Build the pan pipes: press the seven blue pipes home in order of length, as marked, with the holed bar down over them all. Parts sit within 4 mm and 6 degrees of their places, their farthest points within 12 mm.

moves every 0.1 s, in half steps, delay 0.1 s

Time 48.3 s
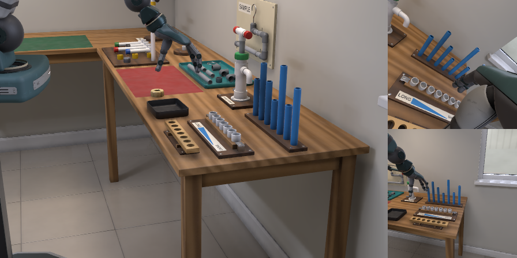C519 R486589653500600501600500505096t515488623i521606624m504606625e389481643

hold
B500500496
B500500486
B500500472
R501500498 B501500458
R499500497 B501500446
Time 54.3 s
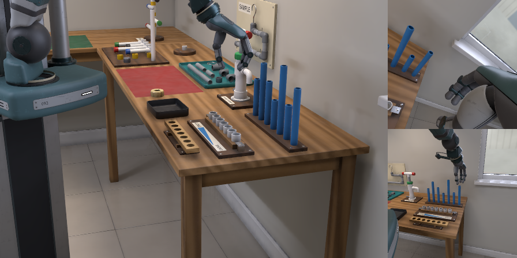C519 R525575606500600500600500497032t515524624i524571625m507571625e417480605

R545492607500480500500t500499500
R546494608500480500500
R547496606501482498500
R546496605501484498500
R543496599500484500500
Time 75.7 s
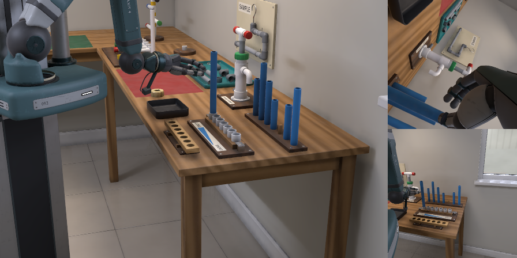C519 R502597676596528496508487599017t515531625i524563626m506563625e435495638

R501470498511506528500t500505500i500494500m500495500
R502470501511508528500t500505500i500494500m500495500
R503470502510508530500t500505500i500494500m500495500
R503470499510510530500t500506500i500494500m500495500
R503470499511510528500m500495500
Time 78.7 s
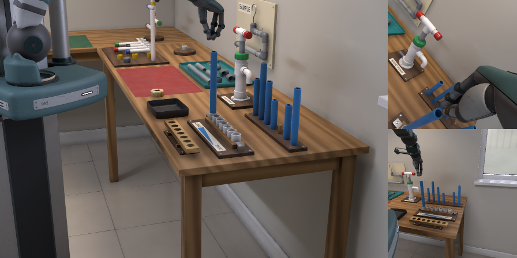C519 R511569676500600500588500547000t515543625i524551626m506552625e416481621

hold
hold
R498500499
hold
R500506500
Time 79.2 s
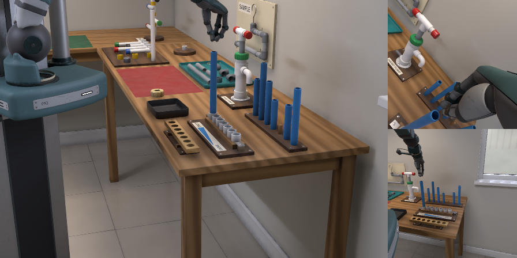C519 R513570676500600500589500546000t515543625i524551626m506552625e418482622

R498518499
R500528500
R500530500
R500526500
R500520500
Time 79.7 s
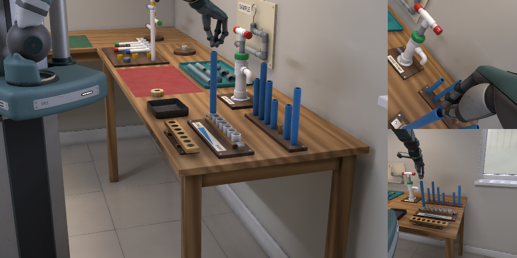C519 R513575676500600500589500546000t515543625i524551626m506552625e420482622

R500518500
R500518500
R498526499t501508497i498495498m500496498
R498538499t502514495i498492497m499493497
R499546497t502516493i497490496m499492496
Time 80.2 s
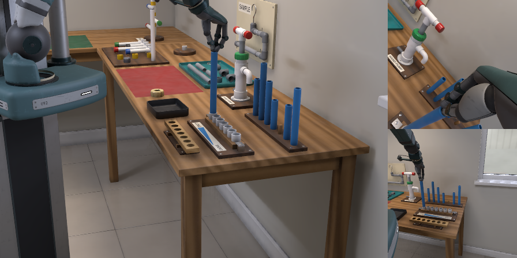C519 R513578676501600501589499546000t515545624i524552626m506552625e421483623

R499546497t502511495i497491496m499494497
Rt502507497i497493497m500495498
Rt501510496i498494498
Ri498495498
R496530495
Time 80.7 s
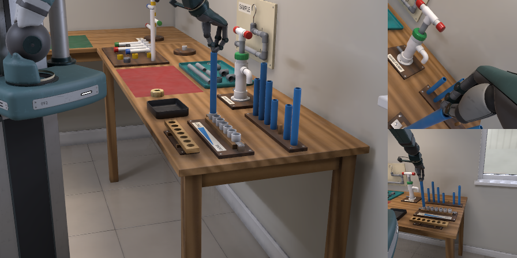C519 R514579676502600501589498546000t515546623i524549625m506547621e422483624

R498516496t500505499i499497499m500502503
R506498499t500503499i499498500m501503503
R528480508499502502500t500494501i501505501m501510504
R558476517t500483501i500515501m501518503
R581492524500504500500t500478501i500519500m500520502
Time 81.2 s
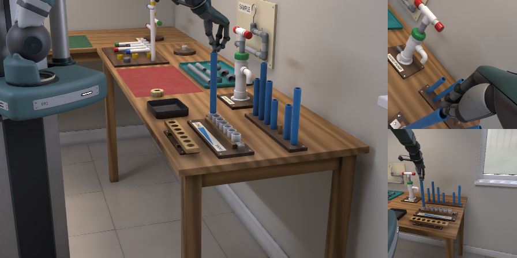C519 R516577677500600500589500546000t516545624i524551626m506551624e423484624

R595514528t500482500i500518500m500515500
R598528527500504500500i499510499
R596532524501504498500
R588532521501504498500
R576528518
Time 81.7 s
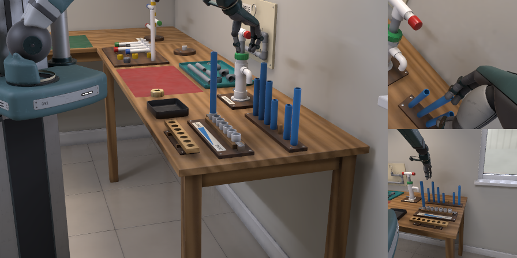C519 R541581683499600500590501543033t515523624i524571626m507571625e442498632

R555524513
R534516507
hold
hold
R500500500501500498500
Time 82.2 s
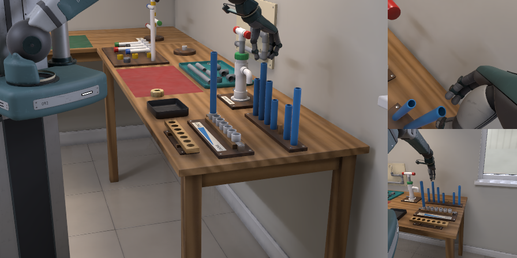C519 R554586686499600499591501542034t515523624i523571626m507572625e452510636

R500500500
hold
R500502500
R500510500
R500520500t500506500i500494499m500495500
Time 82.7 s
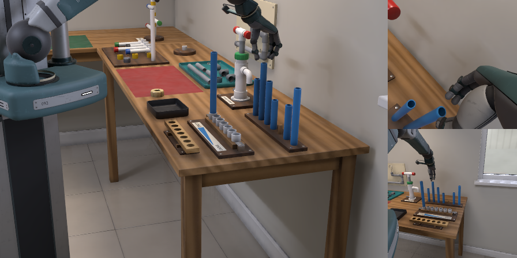C519 R554587687500600500591500542034t515523624i523571626m507572625e452510636

R498530499
R498534499i500494500m500495500
R500528500t500504500i500496500m500495500
R500520500t500504500i500496500m500495500
R500510500i500495500m500495500
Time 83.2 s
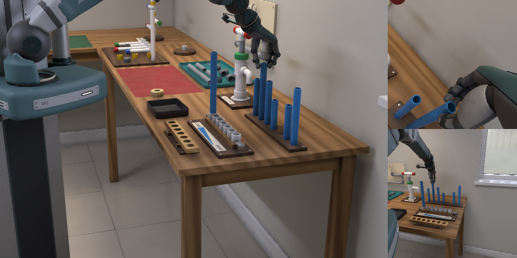C519 R554594687500600500591500542020t515529624i523564625m507565625e453512636

R500504500t500504500i500496500m500495500
Rt500501500i501500500m500499500
R498502499t500508498i500498499m500497499
Rt501515495i499495498m499494497
R500496500t501518494i498492497m499492496
R500484500
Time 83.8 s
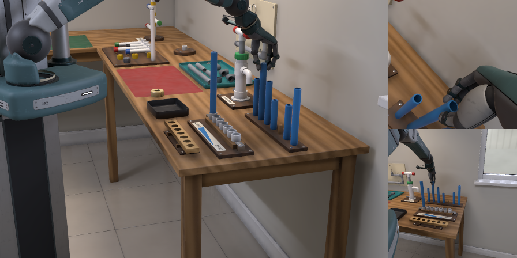C519 R554595687500600500591500542014t516532624i524561625m506562625e454513636

R498464499t501517494i499491497m500490496
R496440495
R484434481502504501500
R459456452503510502500
R444480435506514501500
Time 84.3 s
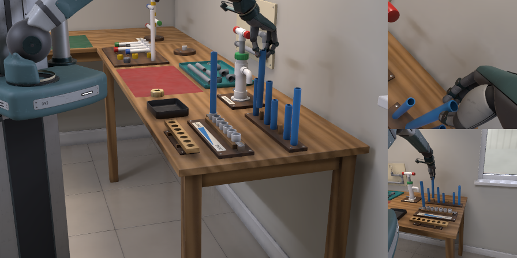C519 R551583684500600501592500540013t516533624i524560625m506562625e450507634

R446492443508516502500
R452500459508514502500
R455502466508514502500
R448500459510516504500
R428502449514522504500
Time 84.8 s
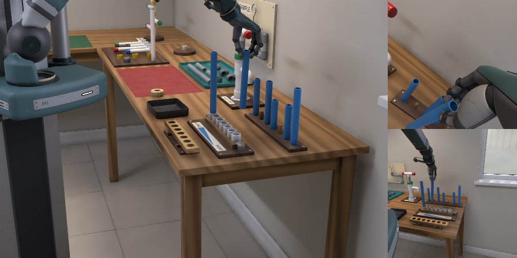C519 R537582671499600509597498526013t516533624i524560625m506562625e438493626

R415504443517526503500
R422506447518526502500
R439512453516524501500
R456516461515522502500
R472516473512516500500
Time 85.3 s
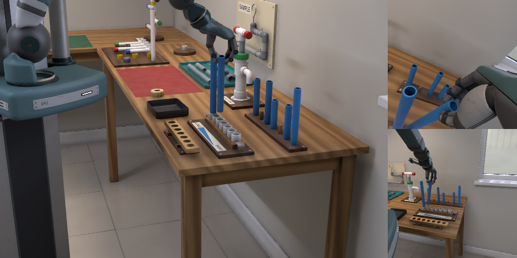C519 R517584658502597525600497503013t516533624i524560625m506562625e422482618

R487508487504508500500
hold
hold
hold
R499504497
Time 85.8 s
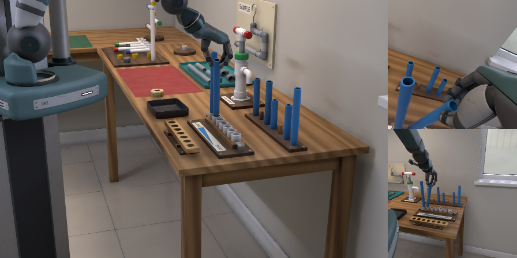C519 R515585656503596528600497497013t516533624i524560625m506562625e419481617

R502508497
R507510507494492501500
R509510520488482500500
R509506531484476499500
R507500535481472500500
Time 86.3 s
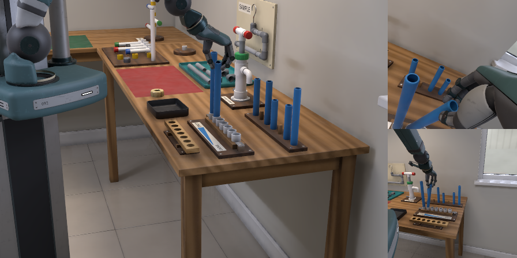C519 R516588658501598522600498506013t516533624i524560625m506562625e422482618

R504500528484474499500
R501502522489480498500
R499502521491484499500
R498502518491484499500
R500500512
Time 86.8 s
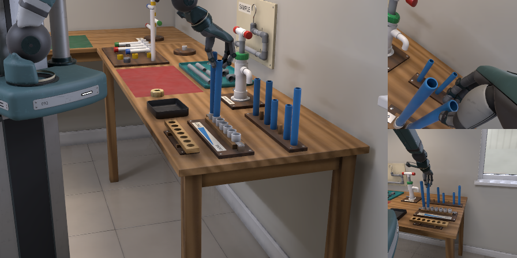C519 R517588664498600509596499526013t516533624i524560625m506562625e425484621

hold
hold
R499500502500498500500
hold
R500500500500500500500
R499500502500498500500
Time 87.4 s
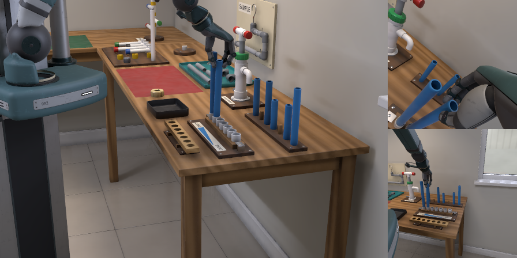C519 R517588665499600507596499530013t516533624i524560625m506562625e425485622

R495504509492488498500
R492510516486478496500t501512496i498494498m500492497
R494508513490482496500t500504499i499498499m500497499
Rt500499500i500501500m500501500
R499498502t500497500i501503500m500503500
